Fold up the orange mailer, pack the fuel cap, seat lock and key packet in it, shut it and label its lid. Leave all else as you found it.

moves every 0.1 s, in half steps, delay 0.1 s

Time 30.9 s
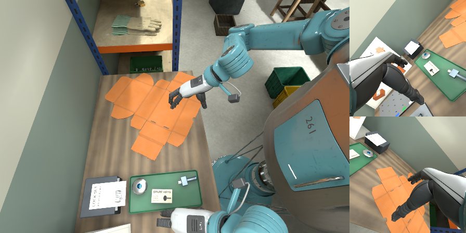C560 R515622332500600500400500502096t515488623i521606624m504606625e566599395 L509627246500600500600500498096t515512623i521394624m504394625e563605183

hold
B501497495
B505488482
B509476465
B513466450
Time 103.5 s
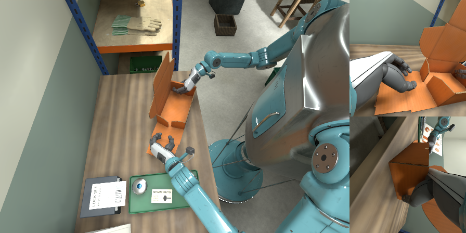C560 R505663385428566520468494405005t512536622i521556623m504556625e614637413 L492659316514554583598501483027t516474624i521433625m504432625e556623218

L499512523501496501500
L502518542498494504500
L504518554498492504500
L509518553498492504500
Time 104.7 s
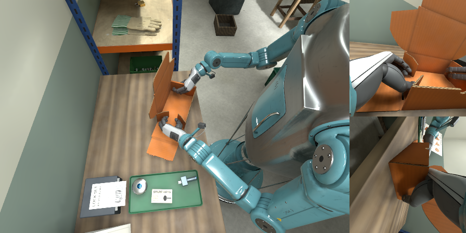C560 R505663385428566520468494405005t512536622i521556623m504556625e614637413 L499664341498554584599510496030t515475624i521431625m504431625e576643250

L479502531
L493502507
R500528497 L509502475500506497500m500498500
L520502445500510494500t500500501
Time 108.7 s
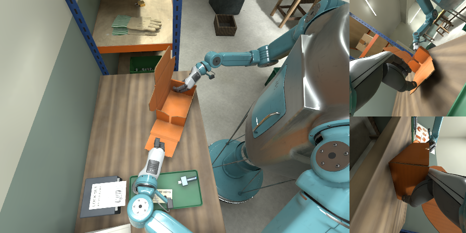C560 R505663386426565514468483407005t512535623i521555623m504556625e616636416 L486649299491580559475556421030t515476625i521431625m504431626e541613218

L503550509497498500500
L505534520
L509520530
L509512536
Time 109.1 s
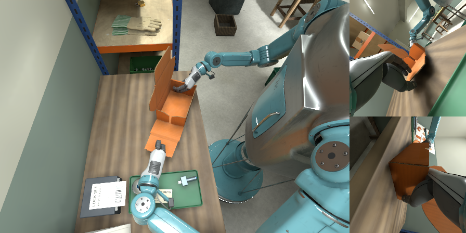C560 R505663386426565514468483407005t512535623i521555623m504556625e616636416 L487658300490581558475555420030t515476625i521431625m504431626e542617221

R500528494508496503500 L504510524504500499500e497508508
R499528493513496502500 L498510510509500497500
R499528490517496500500 L497514500510500496500
R499528490518498499500 L499514501510500496500
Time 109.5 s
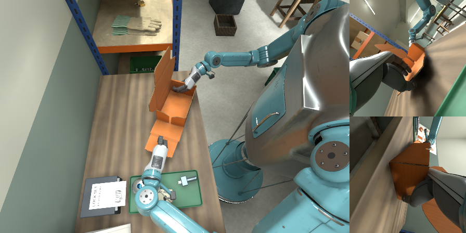C560 R505663385426566515469487406005t512535623i521555623m504556625e616637416 L488660305491579560475557422030t515476625i521431625m504431626e542619223

R499528493518498499500 L499514501510500496500
R499528493517498500500 L496512501510500496500
L496508501
R500528497506498503500 Lt500500499
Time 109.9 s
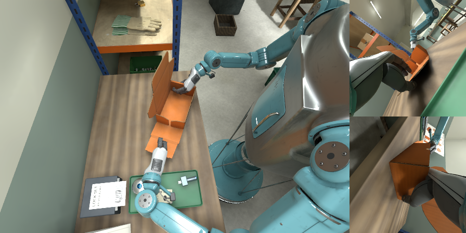C560 R505663385428566523469499405005t512535623i521555623m504555624e614638413 L488662305493575566477563426030t515476625i521431625m504431626e542622226

L499502501500500500500
hold
Lt499499500
Lt500496500i500505500m500506499
hold
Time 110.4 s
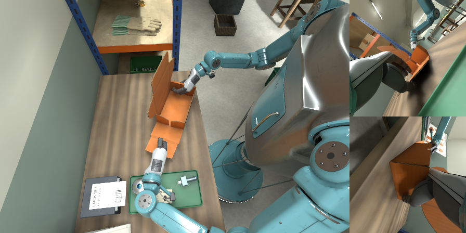C560 R505663385429566524469500405005t512535623i521555623m504555624e613638413 L488663305493574567477564427031t515476624i521431625m504431626e542623227

Lt500501500i500505500m500506499
Li500505500m500505500
Li500505500m500504500
Li500505500m500504500
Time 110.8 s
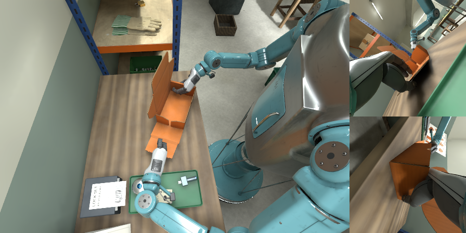C560 R505663385429566524469500405005t512535623i521555623m504555624e613638413 L488663305493574567477564427024t515475624i521436625m504437625e542623227

Li500505500m500505500
Li500505500
Li500505500m500505500
Li500506500m500505500
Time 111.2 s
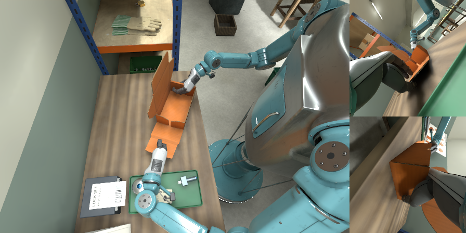C560 R505663385429566524469500405005t512535623i521555623m504555624e613638413 L488663305493574567477564427019t515477624i521443626m504443625e542623227

Li500505500m500505500
Lt500497500i500502499m500500499
Lt501490499i500504498m500500499
Lt501483496i499507496m500502498
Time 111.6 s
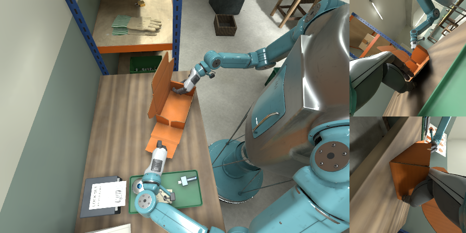C560 R505663385429566524469500405005t512535623i521555623m504555624e613638413 L488663305493574567477564427014t515477624i521448626m504448625e542623227

Lt502479494i499511495m500505498
Lt502484495i499511495
L500498506491500503500t501487496i499514494m500505498
L501490513477502505500t501487497i498515494m500504499
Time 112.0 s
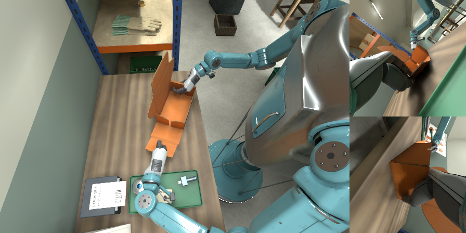C560 R505663385429566524469500405005t512535623i521555623m504555624e613638413 L488663305493574567477564427001t515466622i521450624m504451623e542623227

L504482521466504505500t501486496
L505482526463504505500
L506484527463504505500
L506488530465504503500
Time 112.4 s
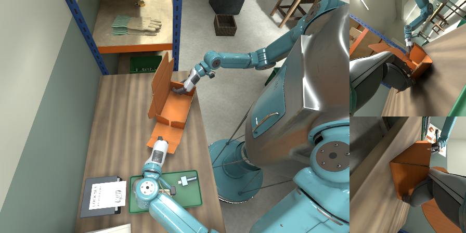C560 R505663385429566524469500405005t512535623i521555623m504555624e613638413 L489660308492584554474550417000t516468623i525453624m504453622e539617223

L509490533465502503500t501483495
L509492536465502503500
L509492536466502505500
L508492534467502503500
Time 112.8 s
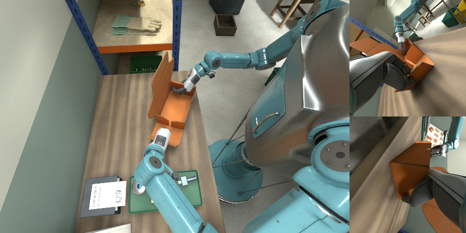C560 R505663385429566524469500405005t512535623i521555623m504555624e613638413 L490657313490596527471523407000t516467623i524455624m504454622e531611225

L506484530473502504500
L505468526480500502500e470480526
L506458527487500501500
L508456531490500501500i495511494m501503499
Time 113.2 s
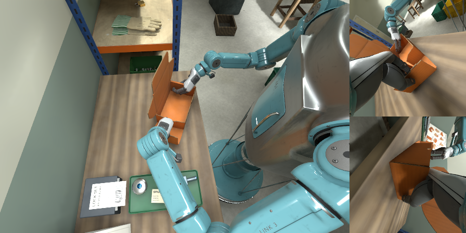C560 R505663385429566524469500405005t512535623i521555623m504555624e613638413 L492653318487599508471504404000t516467623i525454624m504453623e524608231

L510460537489502503500
L512464544489502503500
L513472548489500503500
L514480553487500504500t503485495i500511495m500504497
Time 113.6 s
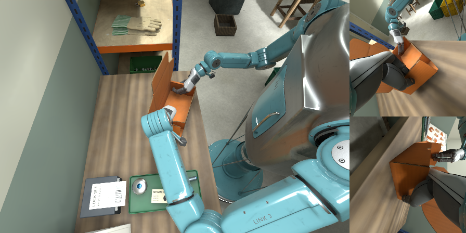C560 R505663385429566524469500405005t512535623i521555623m504555624e613638413 L494645325485599500470495405000t515466623i519454624m505452624e518606238

L514486556487500504500
L516490557486500505500
L512494544489500503500
L505500523494500500500
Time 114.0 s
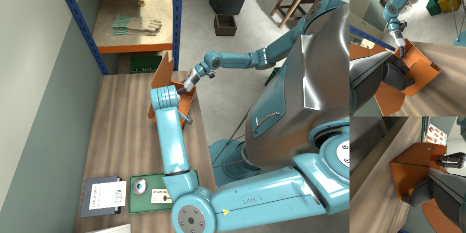C560 R505663385429566524469500405005t512535623i521555623m504555624e613638413 L497641336481598490471485406000t515466623i522453624m505451624e513604251

hold
L499504501
hold
L497502497504500499500t502489497i497509496m500504498
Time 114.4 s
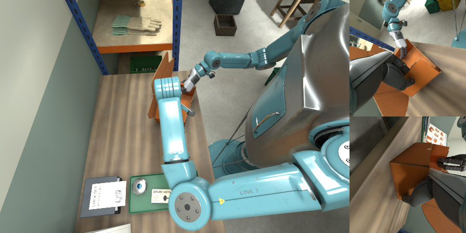C560 R505663385429566524469500405005t512535623i521555623m504555624e613638413 L498640338481597487471482406000t515466623i522453624m505452624e512604255

L492494480514500495500t501496499i499503499m500501499
L486486459527500491500t500501500i501500500m500499500
L479480440537500487500t500501500i502499500m500499500
L476476429541500486500t500502500i501498500m500498500
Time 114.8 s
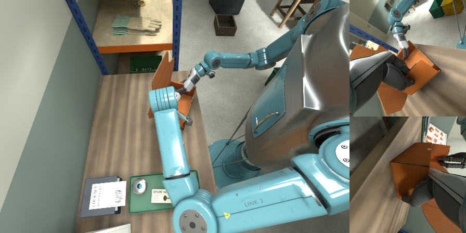C560 R505663385429566523469500405005t512535623i521555623m504555624e613638413 L497638333485599500471495404002t515468623i522452625m505451624e514605248

L472478419544500486500t500502500i500497500m500497500
L471484414543500487500t500506500i501492500m500492500
L468502411538500488500t500511500i500482501m500485501
R501526499 L467522413533500488500t500515501i500479501m500483501
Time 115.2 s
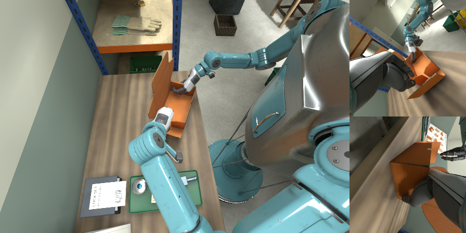C560 R505663384429566524469500405005t512535623i521555623m504555624e613638413 L492633317494595530472528408010t515471624i523447624m505446624e525605227

L471542420527500491500t500514501i499479501m500481502
L476556434521500493500t500508501i499487500
L484570460511500495500t500502500i499493500m499492501
L493576487t500498500
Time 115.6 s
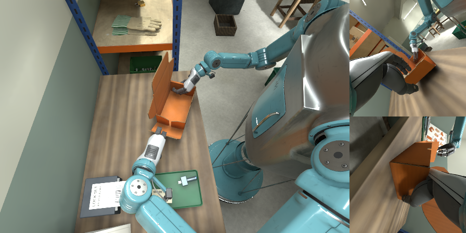C560 R505663385429566524468500405005t512535623i521555623m504555624e613638413 L488642302499588548474546415046t515486625i522425626m505425626e535608218

L505548523i499499500e500520517
L514512550e493510515
L518492563t500499500e488506517
L518490566500500500500
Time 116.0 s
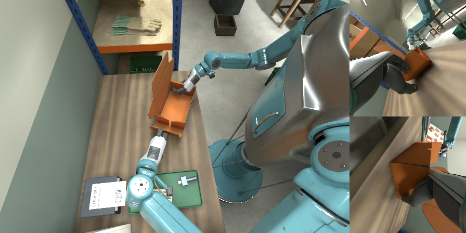C560 R505663385429566524468500405005t512535623i521555623m504555624e613638413 L489649307500588548474546415045t515484625i521423625m504424626e535612221

L518490566
L518492566m501499499
L520496564
L518498563
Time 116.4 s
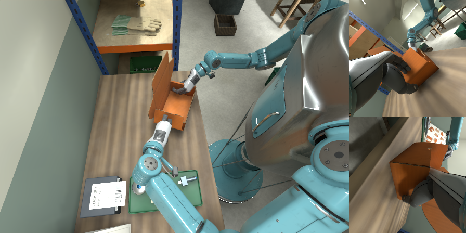C560 R505663384429566524468500405005t512535623i521555623m504555624e613638413 L493648319500588548474546415045t515483625i521423625m504424626e533614226

L517506561
L516514557500500503500m499500500
L513522546497498508500
L513524537493494515500
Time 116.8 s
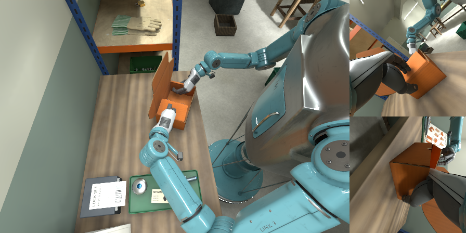C560 R505663384429566524468500405005t512535623i521555623m504555624e613638413 L497648333498588548474546415045t515483625i521425625m504423625e531618233

L509524527488490525500
L505524520486490532500i501499500
L500520514485490534500e497494497
L497518511486492532500
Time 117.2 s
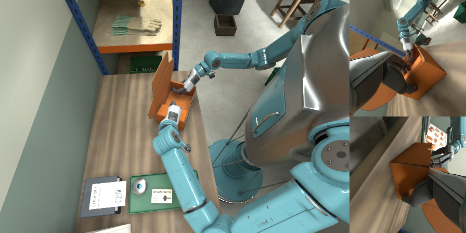C560 R505663385429566524468500405005t512535623i521555623m504555624e613638413 L498653338479589540472533410046t515483625i521422625m504423625e531619234

L496516510485492534500
L496516510486492532500
L496510507491494520500i500501500
L497504503497498508500i499502500
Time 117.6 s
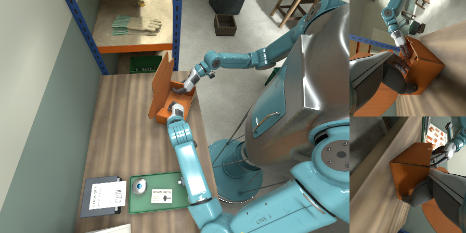C560 R505663385429566524468500405005t512535623i521555623m504555624e613638413 L497656339457585530472518406046t515483625i522422625m504423625e531620235

hold
hold
hold
L496504501
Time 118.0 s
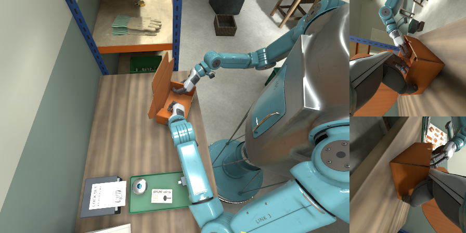C560 R505663385429566524468500405005t512535623i521555623m504555624e613638413 L497656339456585529472517406046t515484625i521423625m504423625e532621236

Lm500502501
L493504501498500504500i501500500m500504501
L492506500500500508500m500505500
L492508500500498511500m500506500
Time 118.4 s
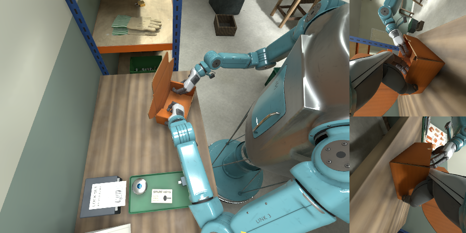C560 R505663385429566524468500405005t512535623i521555623m504555624e613638413 L496656339454584529471516406045t515484625i521423625m504425626e532621236

L492508500501498513500m500506500
L492508500501498513500m500505500
L490508498500498511500i499500500m500506500
L490508498500498511500t501493499i499504500m500503499
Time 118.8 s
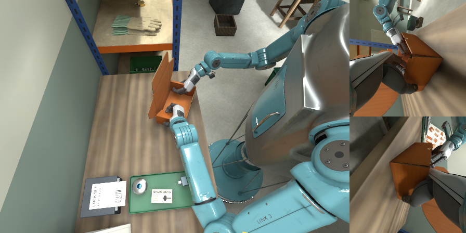C560 R505663385429566524468500405005t512535623i521555623m504555624e613638413 L495657339446579529471515405043t515483625i522422625m504430626e534622235

L489510497501498513500i499505500
L487514495503498511500
L485514495501498510500
L485514495500496511500t500498500
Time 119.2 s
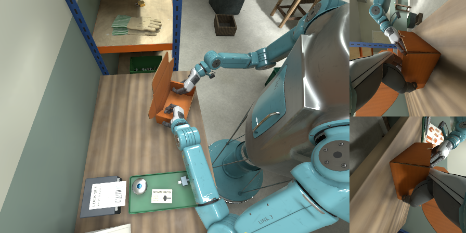C560 R505663385429566524468500405005t512535623i521555623m504555624e613638413 L493658339440574530471514405036t516478624i521423626m504431625e536624235

L486512497501496513500t500497500i500505499m501504499
L489510497503498511500t500497500
L490508498503500509500t500496499i500505499m500505499
Lt500495499i500505499m500505499
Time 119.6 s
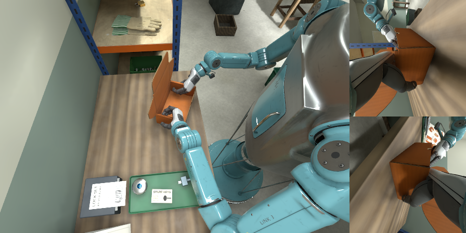C560 R505663385429566524468500405005t512535623i521555623m504555624e613638413 L491659338433568530471512405030t516475624i521427625m504432625e539626234

Lt500495499i500505499m500505499
R497502500500500500500 L497502500t500495499i500505499m500505499
L497502500t500495499i500506499m500506499
Lt500495499i500506499m500506499
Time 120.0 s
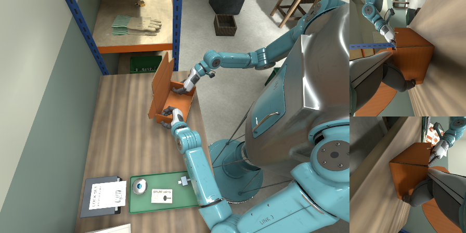C560 R505663385430567524468500405005t513536623i521556623m504556625e613638413 L491660338433568530471512405023t516470623i521430624m504435625e540626234

Lt500493499i500506500
Lt501491498i500507499m500506498
Lt501490498i500507499m500507498
Lt501489497i500508498m500508498
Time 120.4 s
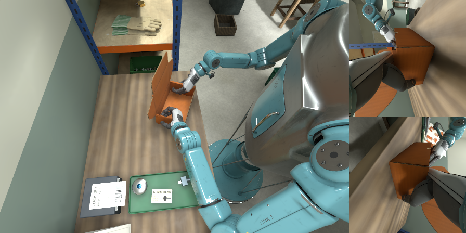C560 R504663385429566524468500405005t513536623i521556623m504556625e613638413 L491660338433568530471512405020t516469623i521432625m504436625e540626234

R503512500t503514496i500494498m500492497 Lt501489497i500508498
R507524499503498506500 L499500499501498501500t501492498i500506499m501507498
R508530500 L496502498501498504500t501490497i500507499
R508530500503498503500t504516494 L492506497501498507500t501488496i499508498m501508497
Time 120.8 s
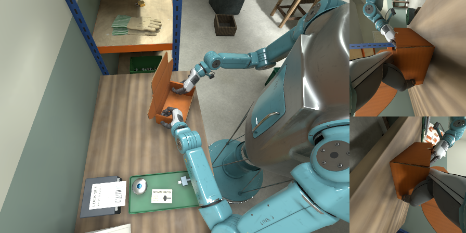C560 R505663384428565524468500405005t512536623i521556623m504556625e613638413 L491660338432567530471513405019t516468623i521433625m504437626e540626234

L492510497500498508500t501486496i499510498m500509497
L492514497i499509497
L492518500497500503500
L492522500494500503500t503489497
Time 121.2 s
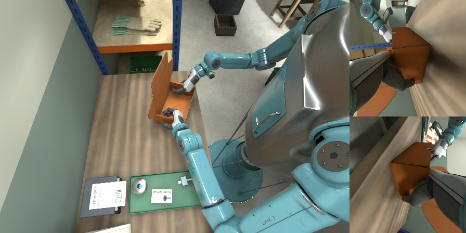C560 R505663384428566524468500405005t512536623i521556623m504556625e613638412 L491660337429564530471512405014t514466622i521435624m504438625e542627234

L493524501493498501500
L494528500492498500500t504487496i500506499m500509497
L494532500
L494536500493500501500t503487496i500506499
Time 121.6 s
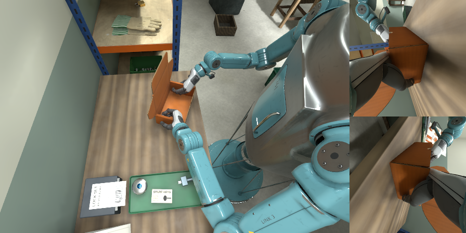C560 R505663384428566524468500405005t512536623i521556623m504556625e613638412 L490662337428564527471508405010t514465622i520440623m504441624e542628235

L494538500m501506498
hold
hold
hold
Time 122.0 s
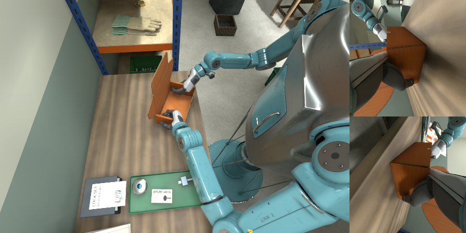C560 R505663384428566524468500405005t512536623i521556623m504556625e613638412 L490663337429566525472506404006t512466622i520445622m504445623e541628237

R507522502 L494522500
R507516502 L494514500
R506510500503496506500 L494506500t504485496i500503500m500506499
R506504500 L496502501
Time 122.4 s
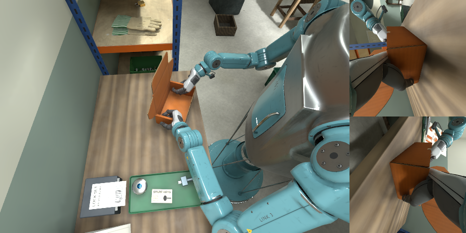C560 R505663384429566524468500405005t512536623i521556623m504556625e613638413 L490663337429566524472505404006t513465622i520445622m504445624e541628237

R506504500 L497500500i500504499m500507498
Lt503484495i500506498m500509497
hold
hold
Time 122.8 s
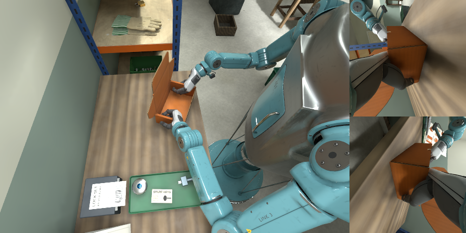C560 R505663385428565525468501405005t513536623i521556623m504556625e614638413 L490663338428565525472505404005t513464623i521445623m504444625e541628236

Lm501510496
B499498505
B498492519
B496483536
B495476550
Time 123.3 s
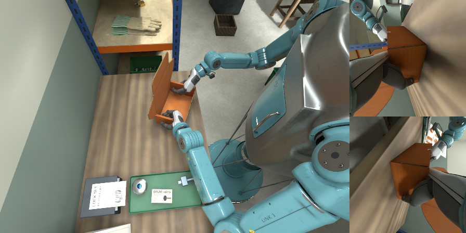C560 R505663383427565523470501405005t513536623i521556623m504556625e613638414 L490662336428565523474505404005t513464623i521445623m504444626e544628236

B494473556
R501506499 B495475554
B496480544
B497488527
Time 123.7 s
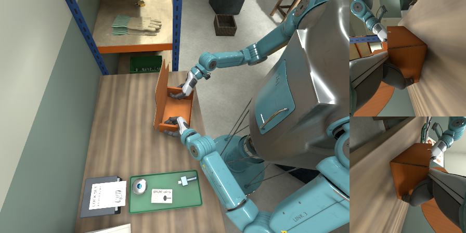C560 R501663375424565511486501401005t513536623i521556623m504556625e603638422 L495662326425565511489505401005t514464623i521445623m504444626e564628235

hold
hold
hold
hold
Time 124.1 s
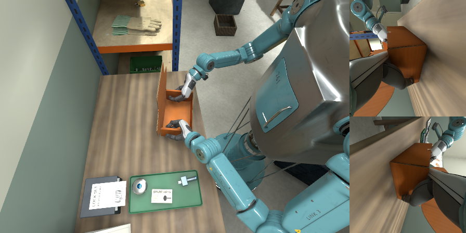C560 R500663372424565508491501400005t513536623i521556623m504556625e600638424 L496662323424565508494505400005t514464623i521445623m504444626e570628236

Rt502517494
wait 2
R500500500500500500500 L500500500500500500500
Lt502485495m500511495
hold
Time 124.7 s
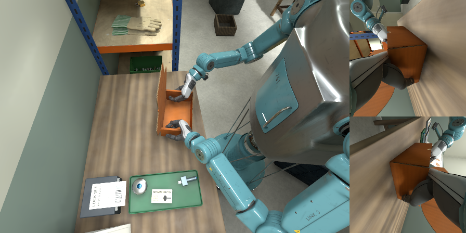C560 R500663372425565508490501400005t512536623i521556623m504556625e600638424 L496662323425565507495505400005t514464623i521445623m504444626e569628236

hold
hold
R500500500500500500500 L500500500500500500500
hold
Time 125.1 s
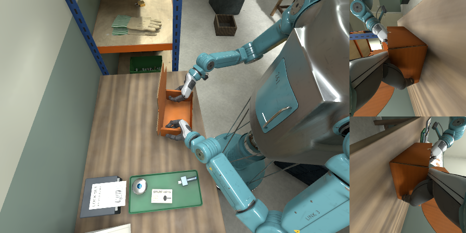C560 R500663372424565508490501400005t512536623i521556623m504556625e600638424 L496662323425565507494505400005t513465623i521445623m503445626e570628236

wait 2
Rt502510497i499496499m500495498 Lt501490497i500503499m501506497
Rt500502500i500499500m500499500 Lt500498500i500501500m500501500
Rt500499500i500501500m500501500 Lt500501500i500499500m500499500
Rt500499500i500502500m500502500 Lt500501500i500498500m500499500
Rt500498500i500502500m500502500 Lt500502500i500498500m500498500
Rt500498500i500503500m500503500 Lt500502500i500497500m500498500
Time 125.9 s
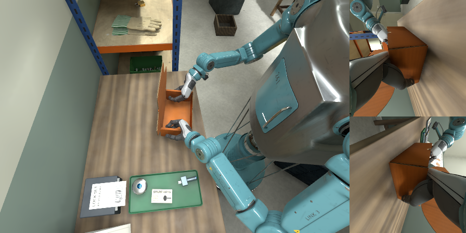C560 R500663372425565508490501400008t512535624i521557624m504557626e600638424 L497662323425565507494505400008t513466624i521444624m503444626e569628236

Rt501492500i500509501m500510500 Lt501506500i500492501m500491499
Rt502487500i500516501m500515499 Lt502505500i500491501m500490499
Rt503485501i500517502m500516500 Li500494501m501493499
Ri500511501 Li500498501
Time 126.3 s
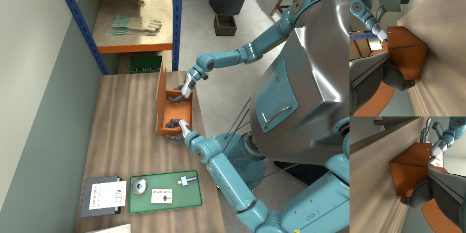C560 R500663372425565508490501401024t513528624i521566624m504566626e600638424 L496662323425565507495505400020t513471624i521437624m503436625e569628236

hold
hold
Li500499500
hold
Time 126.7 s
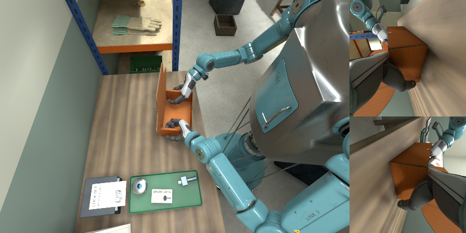C560 R500663372425565508490501400045t515517625i521577625m504577626e600638424 L497662323425565507494505400024t515472624i521434625m504434625e569628236

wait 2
R501488501496498496500 L501488499500500494500
R506458503488494484500 L509456497501502480500
R510430502484494471500 L514428495501504466500
R518420496487494460500 L519422491503504456500
